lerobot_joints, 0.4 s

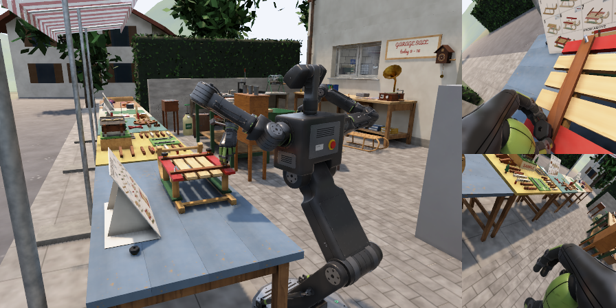R joints 139 90 -106 120 91 -84 26, 383 -381 289, 1 0 -100, 100 10 1, 42, tips 15 18 124, 24 75 125, 6 75 125, -10 40 66, -22 39 60. L joints -44 138 46 128 122 -100 -164, 287 271 182, 0 0 -100, 63 -77 0, 27, tips 18 -26 124, 24 -68 126, 7 -68 125, -10 -43 56, -22 -42 51. Torso joints 413. Base. Camera -894 1111 592, 78 -58 -25, -60 -80 0
{"right_j1.pos": 139.1, "right_j2.pos": 90.0, "right_j3.pos": -106.4, "right_j4.pos": 120.4, "right_j5.pos": 90.6, "right_j6.pos": -84.1, "right_j7.pos": 25.7, "right_grip.pos": 43, "right_thumb_x.pos": 15.1, "right_thumb_y.pos": 18.3, "right_thumb_z.pos": 124.2, "right_index_x.pos": 23.6, "right_index_y.pos": 74.7, "right_index_z.pos": 125.1, "right_middle_x.pos": 6.1, "right_middle_y.pos": 75.3, "right_middle_z.pos": 124.6, "right_ring_x.pos": -9.7, "right_ring_y.pos": 40.2, "right_ring_z.pos": 65.7, "right_little_x.pos": -21.7, "right_little_y.pos": 38.7, "right_little_z.pos": 59.6, "left_j1.pos": -44.0, "left_j2.pos": 138.2, "left_j3.pos": 46.0, "left_j4.pos": 127.6, "left_j5.pos": 122.2, "left_j6.pos": -99.8, "left_j7.pos": -164.4, "left_grip.pos": 28, "left_thumb_x.pos": 17.5, "left_thumb_y.pos": -25.7, "left_thumb_z.pos": 124.1, "left_index_x.pos": 23.8, "left_index_y.pos": -68.0, "left_index_z.pos": 126.1, "left_middle_x.pos": 7.1, "left_middle_y.pos": -68.2, "left_middle_z.pos": 124.9, "left_ring_x.pos": -10.5, "left_ring_y.pos": -42.7, "left_ring_z.pos": 55.6, "left_little_x.pos": -21.8, "left_little_y.pos": -41.5, "left_little_z.pos": 50.7, "t1.pos": 412.6, "forward.pos": 0.0, "left.pos": 0.0, "turn_left.pos": 0.0}

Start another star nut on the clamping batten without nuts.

{"right_j1.pos": 140.3, "right_j2.pos": 87.8, "right_j3.pos": -103.7, "right_j4.pos": 117.7, "right_j5.pos": 93.1, "right_j6.pos": -87.2, "right_j7.pos": 25.3, "right_grip.pos": 44, "right_thumb_x.pos": 15.1, "right_thumb_y.pos": 18.4, "right_thumb_z.pos": 124.2, "right_index_x.pos": 23.6, "right_index_y.pos": 74.6, "right_index_z.pos": 125.2, "right_middle_x.pos": 6.1, "right_middle_y.pos": 76.1, "right_middle_z.pos": 125.1, "right_ring_x.pos": -9.8, "right_ring_y.pos": 40.3, "right_ring_z.pos": 65.3, "right_little_x.pos": -21.5, "right_little_y.pos": 38.7, "right_little_z.pos": 59.6, "left_j1.pos": -44.3, "left_j2.pos": 138.3, "left_j3.pos": 46.0, "left_j4.pos": 127.8, "left_j5.pos": 122.1, "left_j6.pos": -99.3, "left_j7.pos": -164.2, "left_grip.pos": 49, "left_thumb_x.pos": 15.2, "left_thumb_y.pos": -16.4, "left_thumb_z.pos": 124.0, "left_index_x.pos": 23.7, "left_index_y.pos": -78.3, "left_index_z.pos": 125.0, "left_middle_x.pos": 6.2, "left_middle_y.pos": -78.1, "left_middle_z.pos": 124.9, "left_ring_x.pos": -10.4, "left_ring_y.pos": -42.4, "left_ring_z.pos": 60.9, "left_little_x.pos": -20.9, "left_little_y.pos": -39.3, "left_little_z.pos": 55.9, "t1.pos": 412.6, "forward.pos": -0.1, "left.pos": 0.2, "turn_left.pos": 0.0}
